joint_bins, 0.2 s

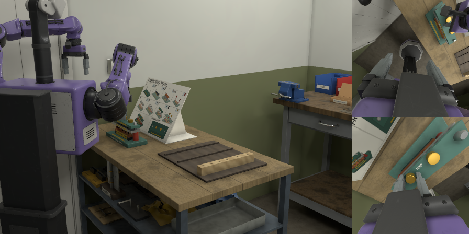R joints 127 -4 23 68 2 -73 126, 597 -84 114, 0 0 -100, -98 -19 0, 33. L joints 151 20 54 86 1 -111 83, 461 90 361, 0 0 -100, 0 -100 0, 94. Torso joints 750. Base. Camera -1212 -800 621, 94 23 -26, 23 -97 -1

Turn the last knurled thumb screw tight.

122 139 145 128 107 122 67 107 128 128 128 129 127 129 128 255 129 128 128 128
